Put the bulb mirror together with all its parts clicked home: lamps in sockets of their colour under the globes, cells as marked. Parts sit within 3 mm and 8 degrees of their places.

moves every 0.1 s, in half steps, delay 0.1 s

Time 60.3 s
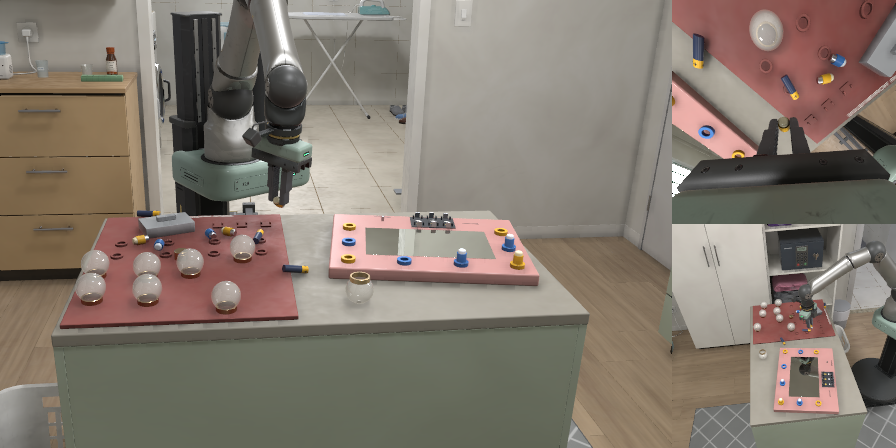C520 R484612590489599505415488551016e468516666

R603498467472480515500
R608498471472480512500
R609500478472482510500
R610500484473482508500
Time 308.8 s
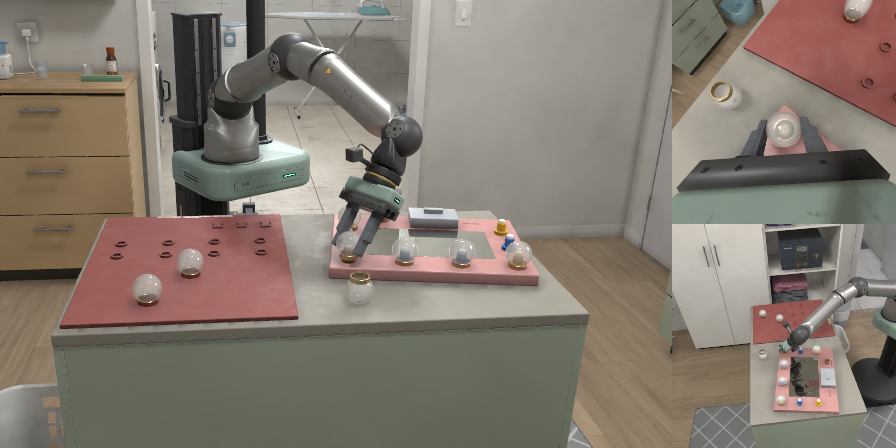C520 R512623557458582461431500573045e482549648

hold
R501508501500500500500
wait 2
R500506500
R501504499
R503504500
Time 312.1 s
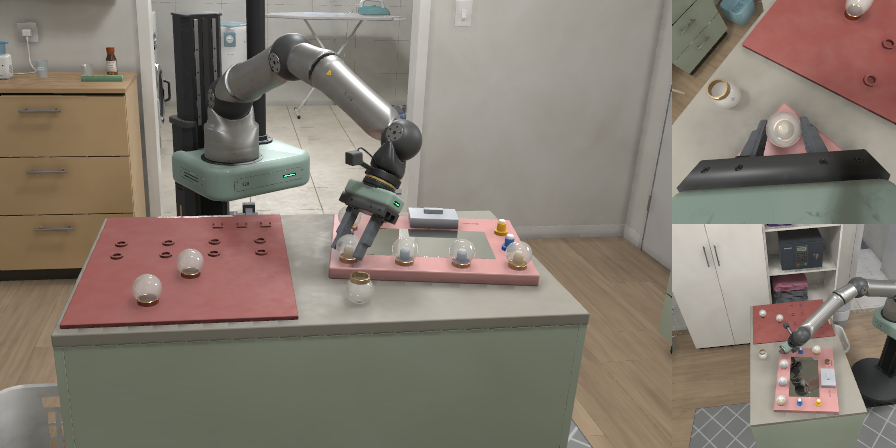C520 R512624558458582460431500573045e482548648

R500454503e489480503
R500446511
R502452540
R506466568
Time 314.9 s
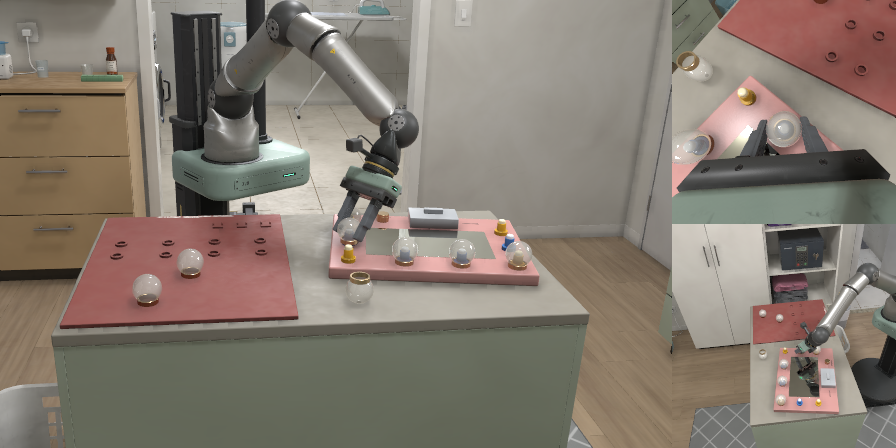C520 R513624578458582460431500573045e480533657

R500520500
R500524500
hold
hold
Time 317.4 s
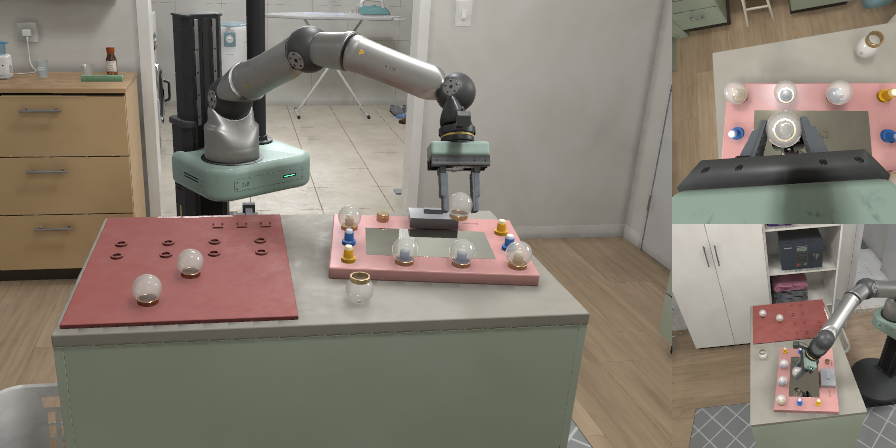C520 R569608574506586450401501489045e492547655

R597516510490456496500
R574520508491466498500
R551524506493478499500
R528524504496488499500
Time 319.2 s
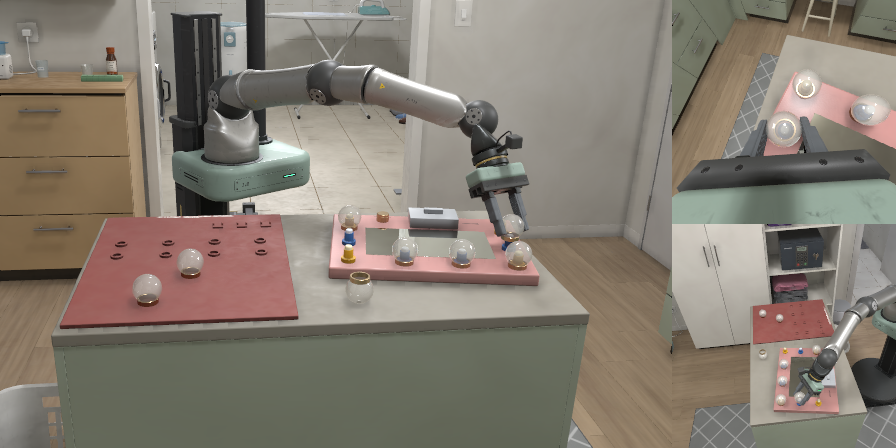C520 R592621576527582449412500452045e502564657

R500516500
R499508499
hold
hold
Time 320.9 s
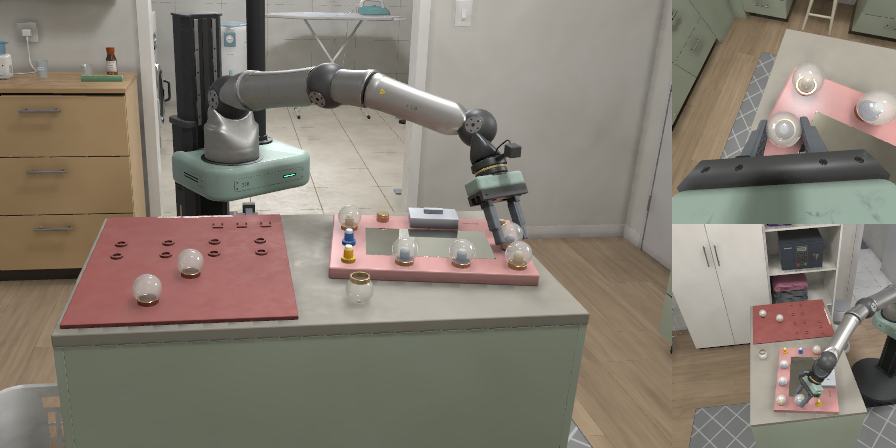C520 R592624576527582449412500452045e502565656

hold
hold
R500510500
R500520500
R500524500
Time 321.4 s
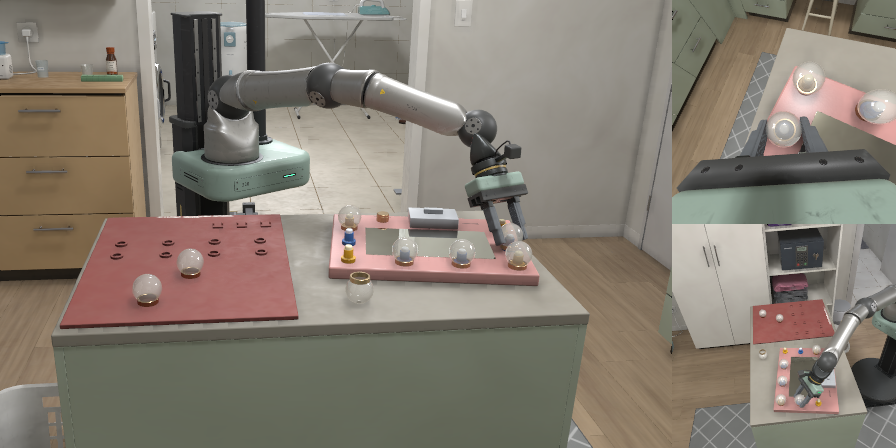C520 R592624576528581449412500452045e502565656

R499532501
R499534501
R500528500
R500514500
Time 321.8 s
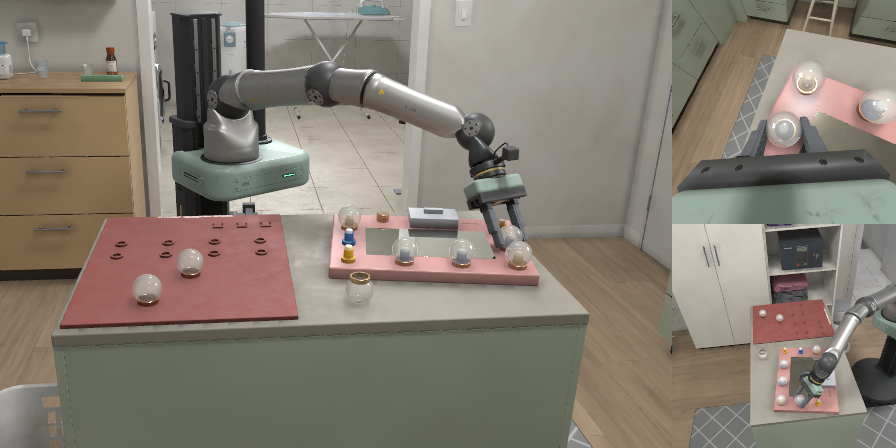C520 R592625576529580448412500452045e502565656

R500500500
R500496500
hold
hold
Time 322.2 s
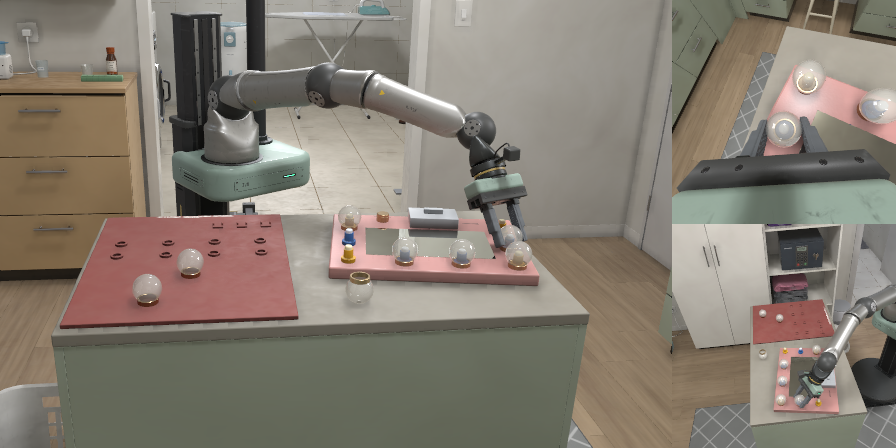C520 R592625576528582450412501452045e502565656

R500496500500500500510
R500498500
hold
R500498500
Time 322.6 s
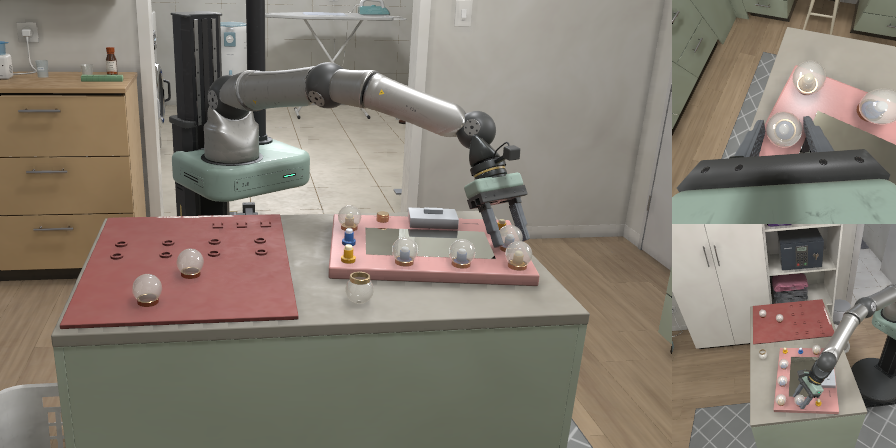C520 R592624576528582450412501452055e502565656

R500482500
R497468500
R493454496500502500500
R480448487
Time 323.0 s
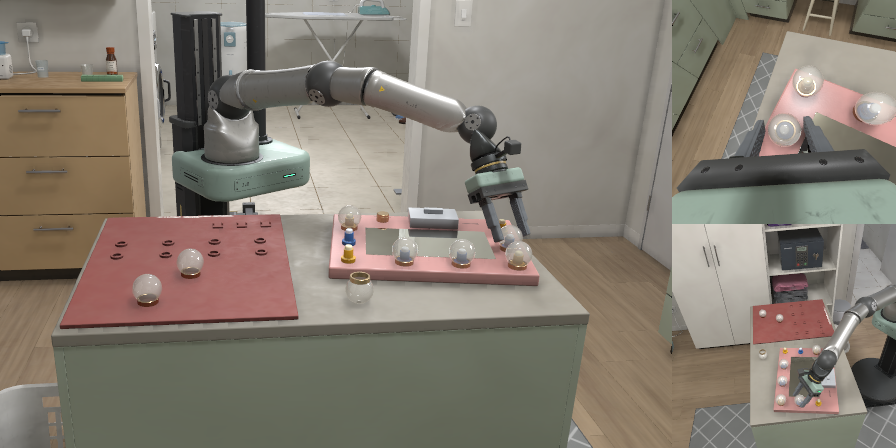C520 R592619576528582449412501452055e501562657

R452454469501506501500
R423464454503512503500
R410476447503514503500e444466470
R404482447504514501503
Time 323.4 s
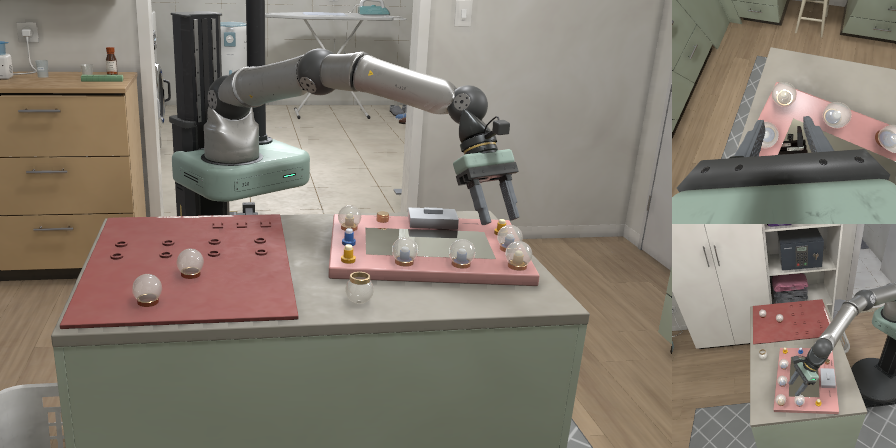C520 R579610568524583449409500458055e492555652

R400484449504514501500
R399486453501516501500
R398490458501516501500
R396492459504514501500
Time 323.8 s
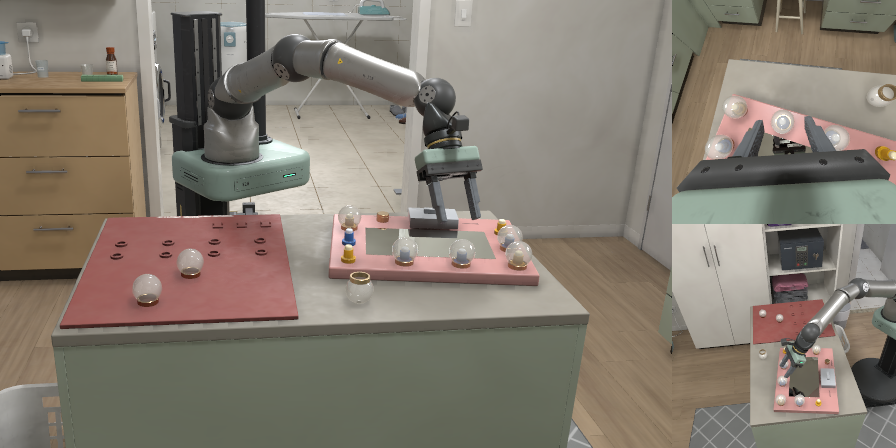C520 R557607557517584448405500469058e479546647

R396492462504514501500
R394492465504516501504
R393494469504516501500
R391496473504514501500
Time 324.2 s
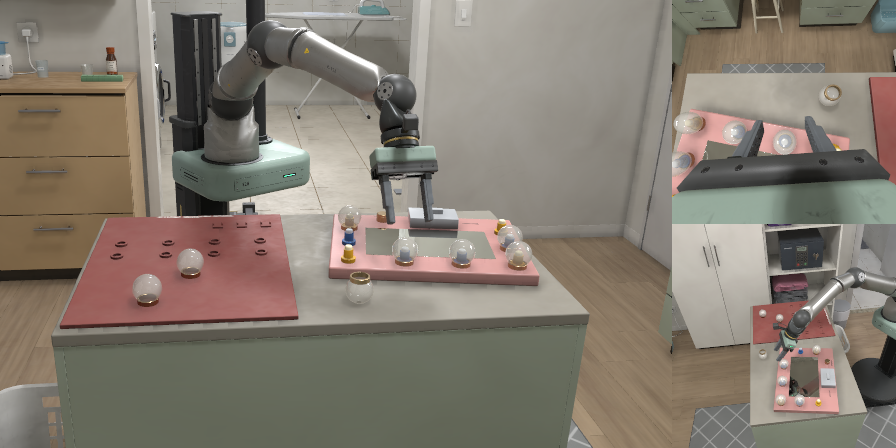C520 R534605549511585449402500480062e466540645

R390496478504516501500
R389496479504516501500
R390500483504516501500e439482498
R389498488504516501500
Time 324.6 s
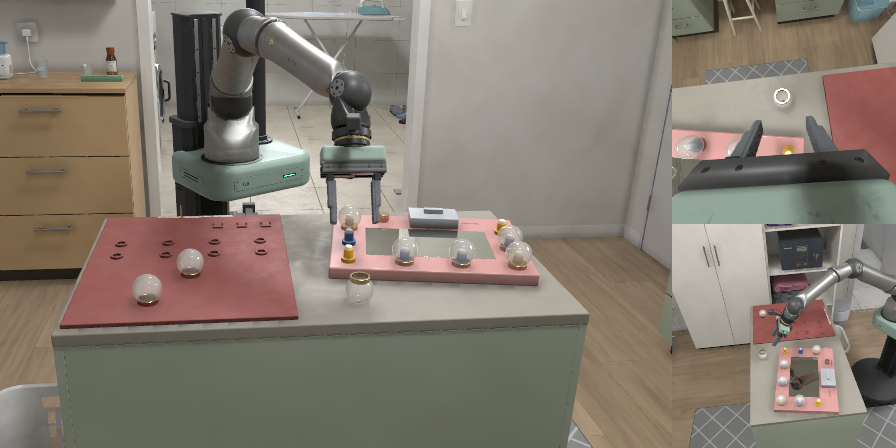C520 R509604544504587451400500492062e453535645

R388500492504516501500
R389500493503516500500
R388502498504516498500
R387502502506516500500
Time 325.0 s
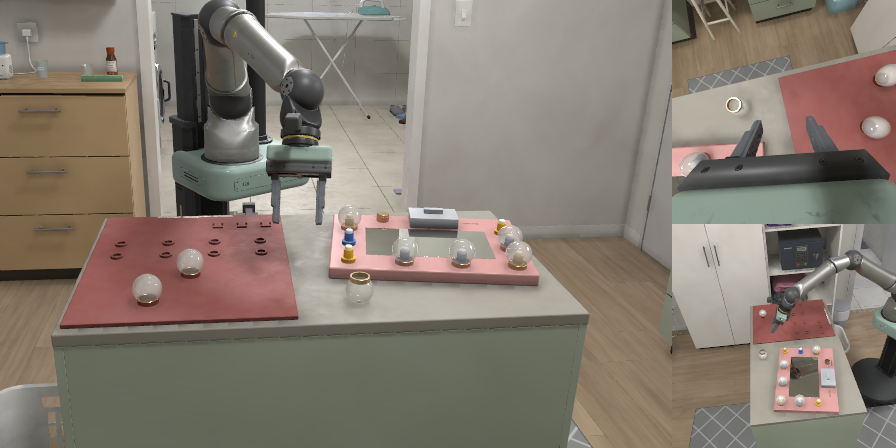C520 R484604542498588453400500505062e441530647

R388504506504516501500
R390506510503516500500
R394506514504516498500
R402508515504516498500
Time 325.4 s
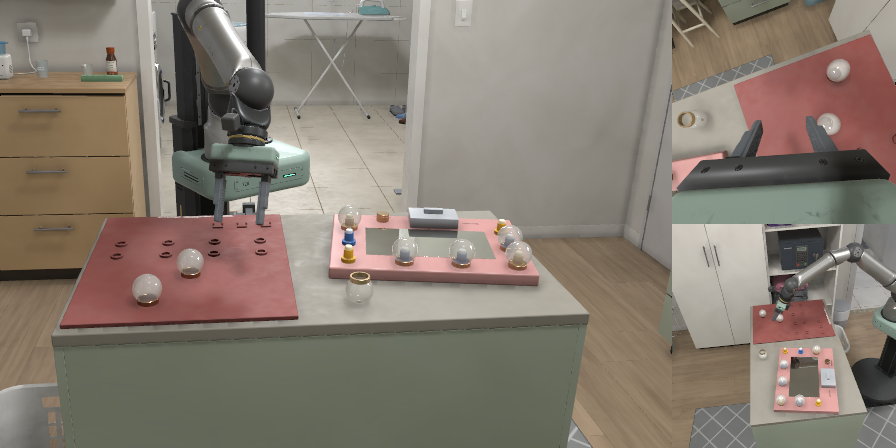C520 R459605544493589456401501517062e430526650

R419514515504512501500
R437522513503510500500
R466534507
R490542502
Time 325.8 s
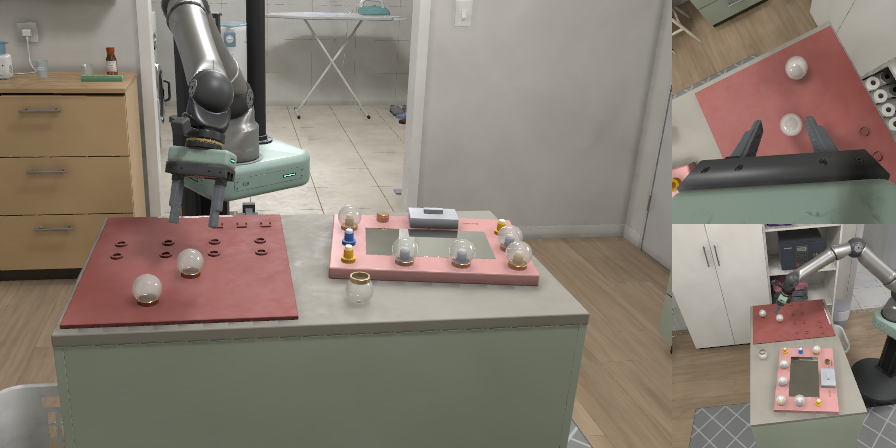C520 R443609546490590459403501526062e424525652

R500536500
R500522500
R500510500
hold
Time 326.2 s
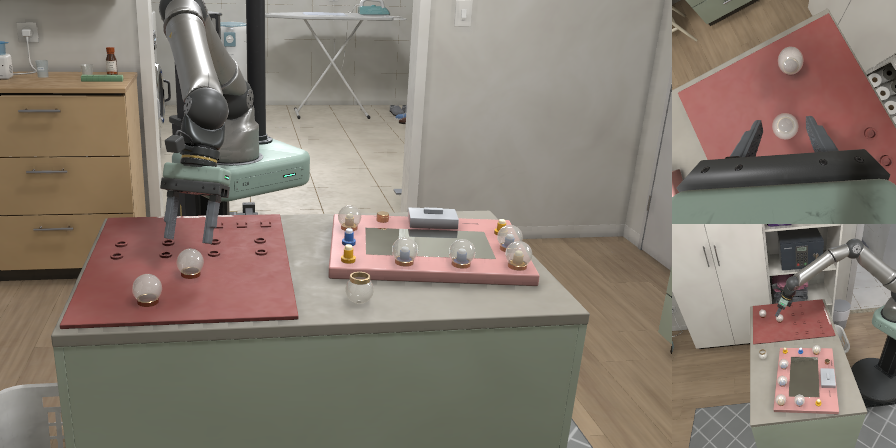C520 R442616547490591459403501526062e425527650

hold
hold
R500500500
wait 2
R500516500
R501534501
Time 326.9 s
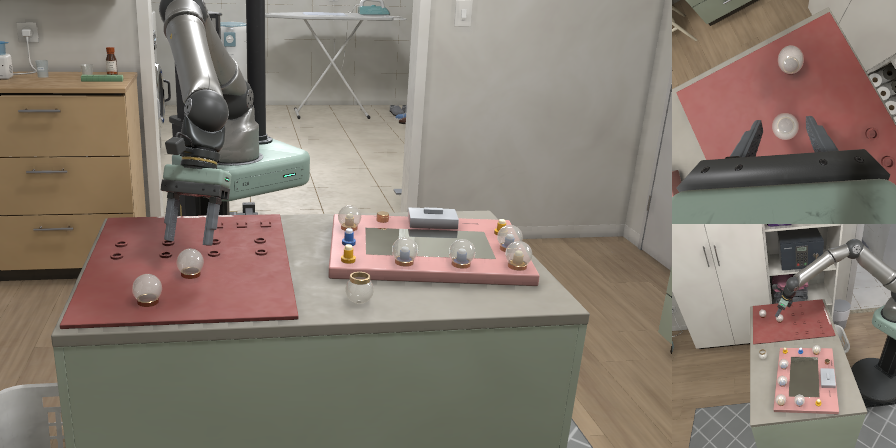C520 R442617547490590459403501526062e425527650

R501548501501500501500
R500550500
R500540500
R499524501
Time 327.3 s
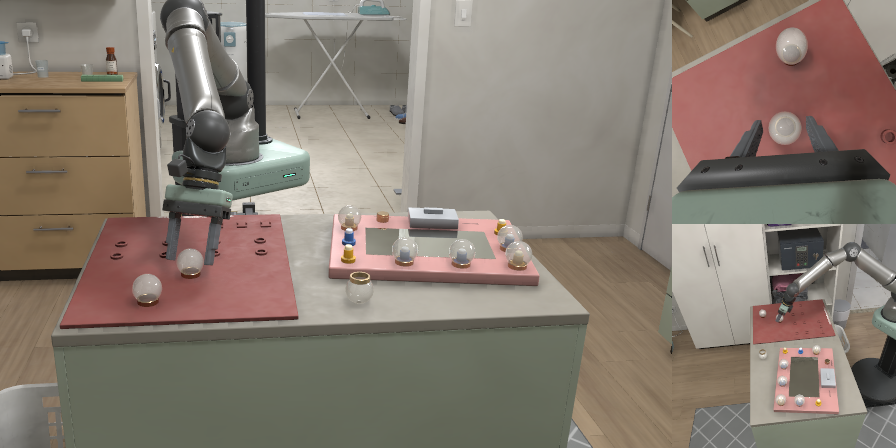C520 R442627547489591459403500526062e426531647

R499512501
hold
hold
R500498500500500500488
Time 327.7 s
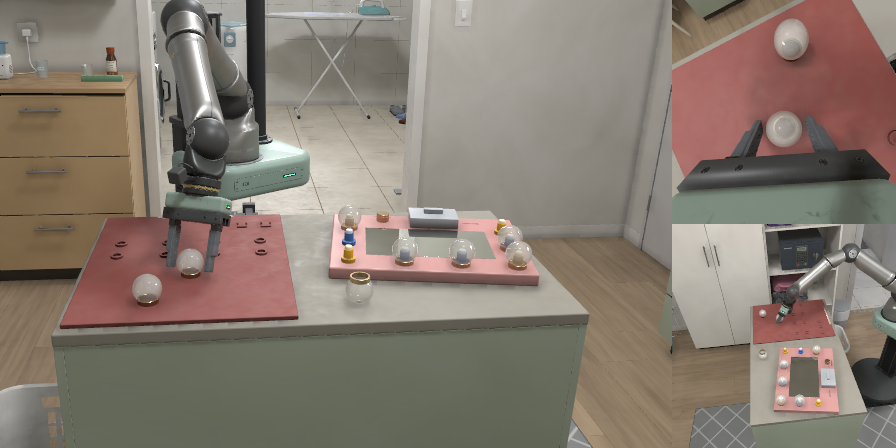C520 R442629547489591459403500526062e426532647

hold
hold
hold
R500500500500500500483
hold
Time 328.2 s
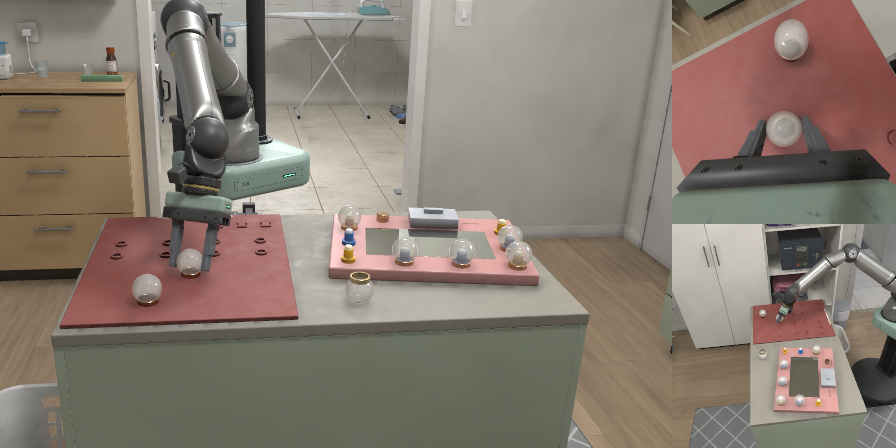C520 R442629547489591459403500526046e426532647

hold
hold
R500484500
R506466500
R527446500
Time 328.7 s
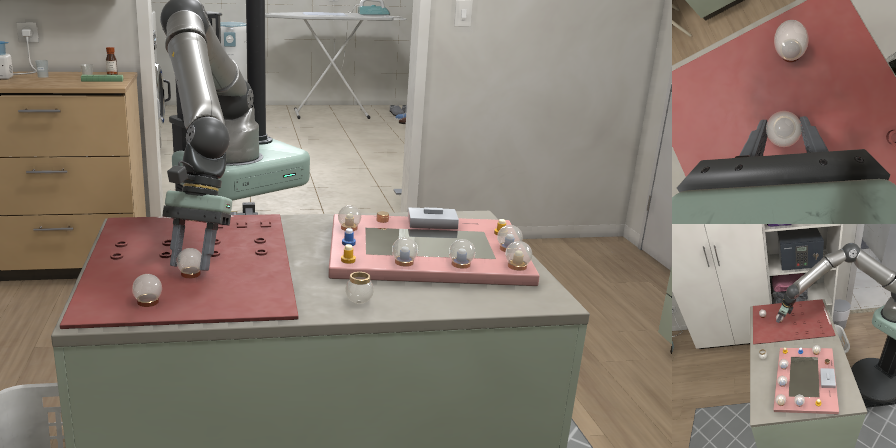C520 R442626547489591459403500526046e426530648

R554434498
R582440499500502500500
R599456501501502499500e547498497
R609470505e551506492
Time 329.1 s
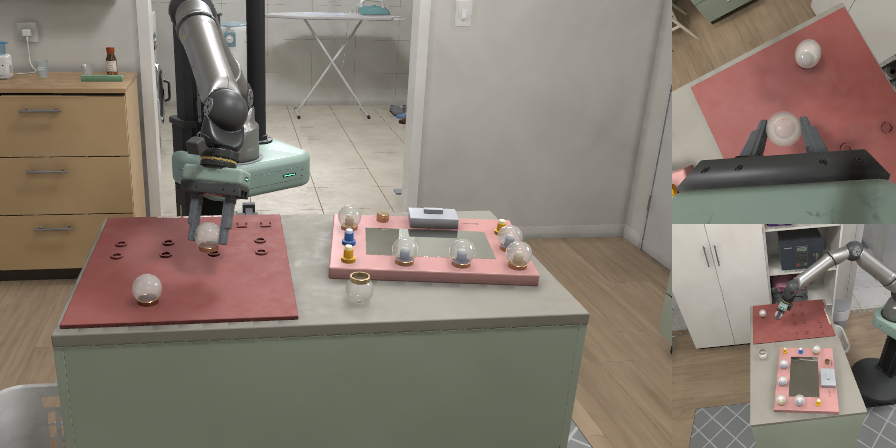C520 R457614547489591460404500526046e434527649

R611478509501502501500
R612486514
R611492518
R608496521
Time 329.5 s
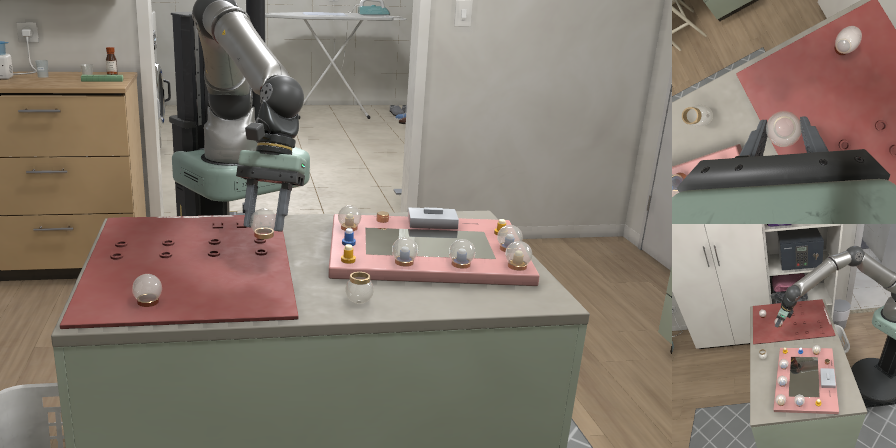C520 R481609549488591461404500527046e447529648

R609500524
R602506525499502499500
R589512525497502500500
R567520521
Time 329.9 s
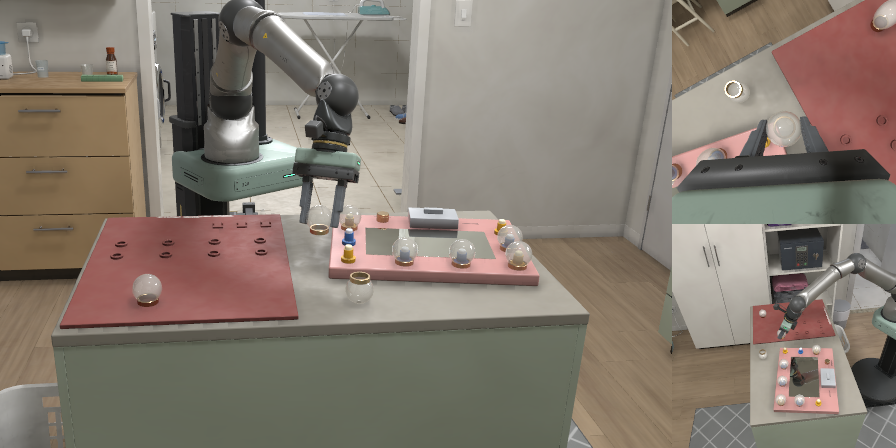C520 R504610555488591460404500528046e461533648

R545524517
R522524509
R509518502
R500510500
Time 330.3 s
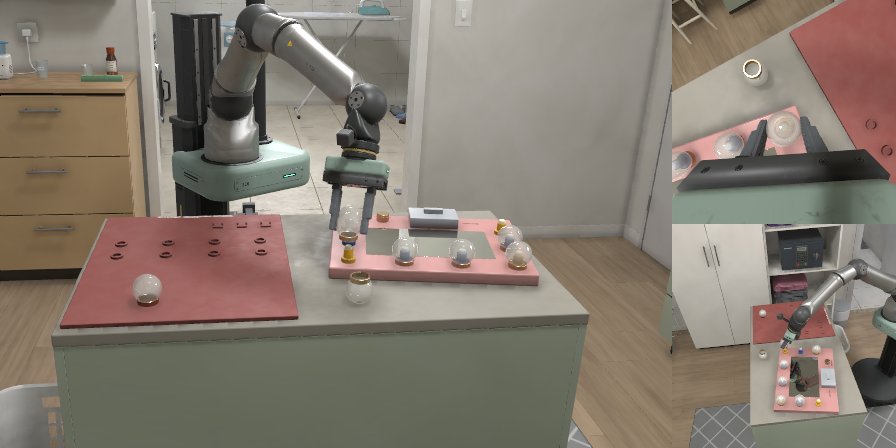C520 R513615558488591460404500528046e465535648

hold
hold
hold
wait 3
R501512499
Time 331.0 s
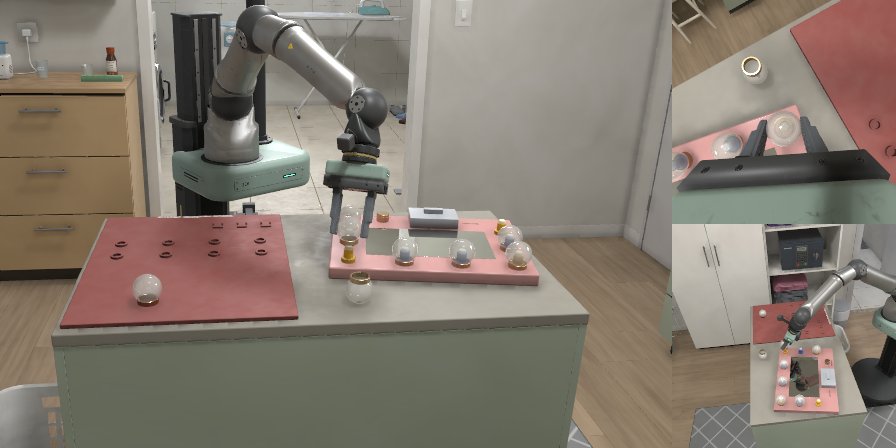C520 R513615558488591459404500528046e465535648

R501524499
R500530500
R499530501
R500524500
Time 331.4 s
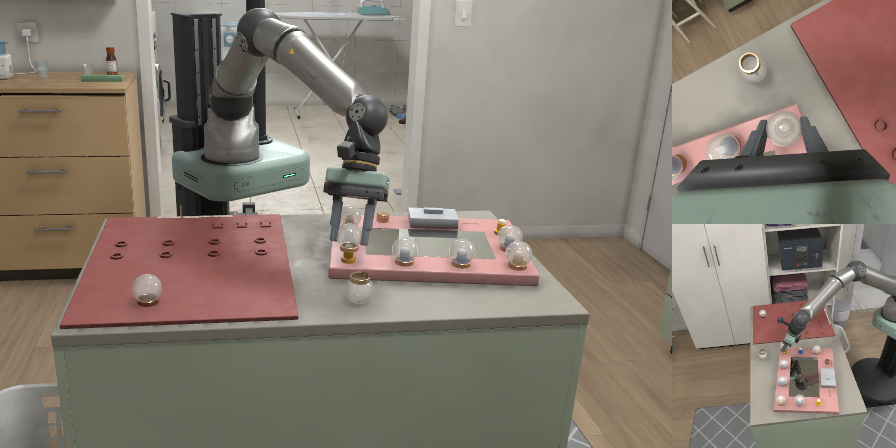C520 R513620558488591460404500528046e466537647

R500516500
R500508500
hold
hold
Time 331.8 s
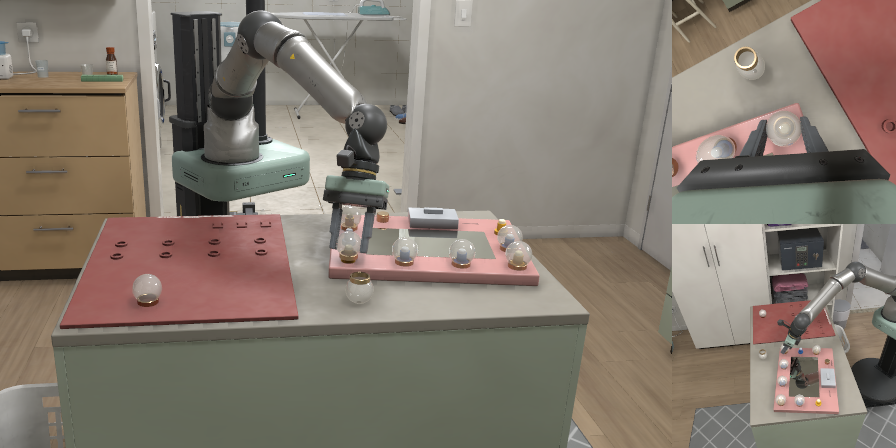C520 R513623557488590459404500528046e466538646

R500506500
R501504499
hold
R503502503
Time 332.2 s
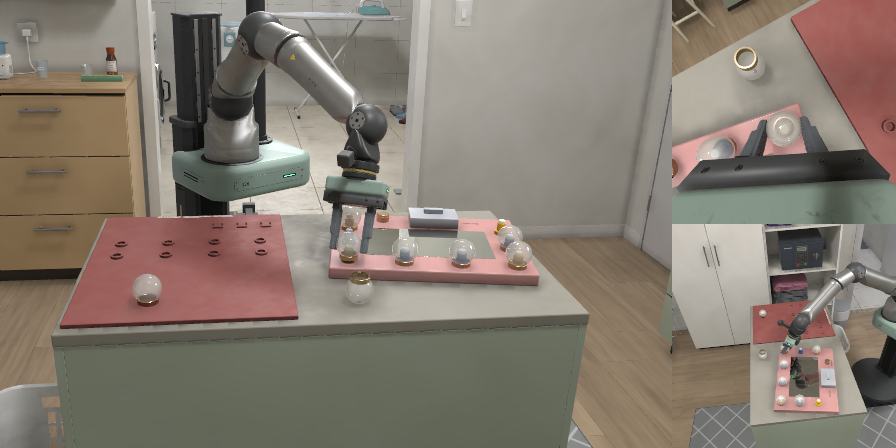C520 R513623557488591459404500528046e466538646

R502502504
R499502504
R497502503
R497500497
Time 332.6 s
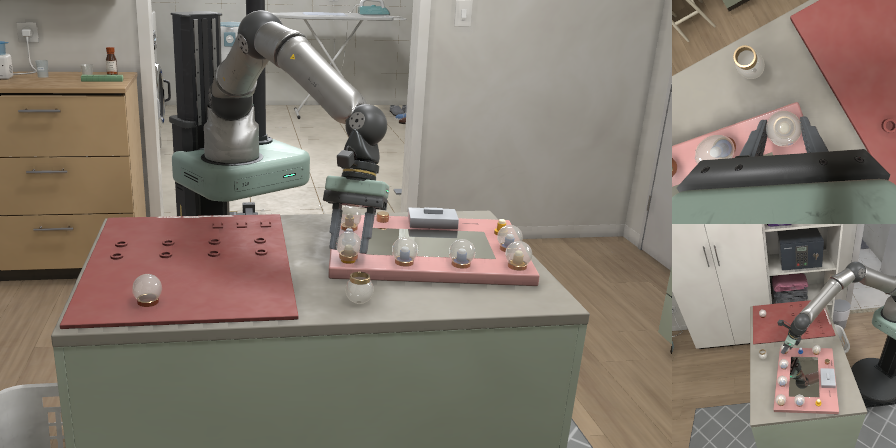C520 R513623558488591459404500528046e466538647

R498500496
R503500497
R501502499
R501504501
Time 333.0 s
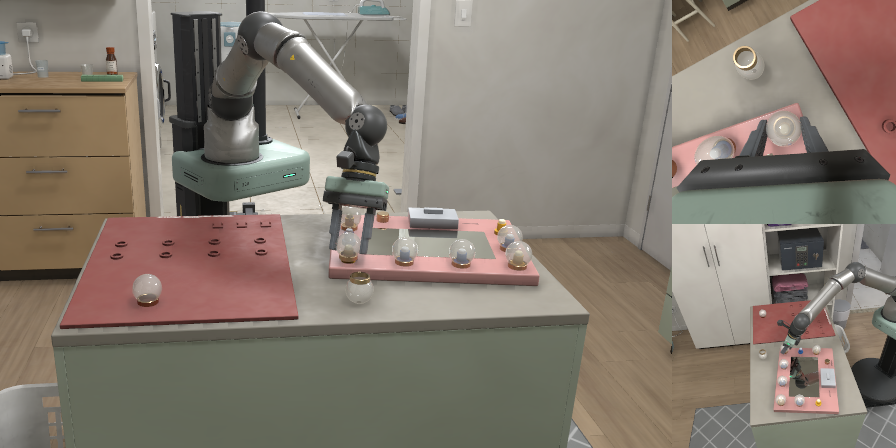C520 R513623557488591460404500528046e466538646

hold
hold
hold
R500508500
R500518500
